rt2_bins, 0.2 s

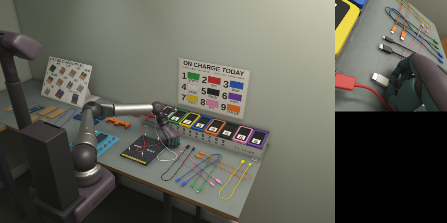R 561 -171 816, 0 0 -100, -27 -96 0, 0, tips 18 38 106, 19 52 108, 6 44 71, -10 40 63, -21 40 57. Base. Camera -621 -797 1802, 76 42 -49, 49 -87 0

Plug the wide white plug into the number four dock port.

0 126 121 138 128 128 128 255 128 128 128 128 128 128 128 128 128 128 128 127 128 128 128 128 128 128
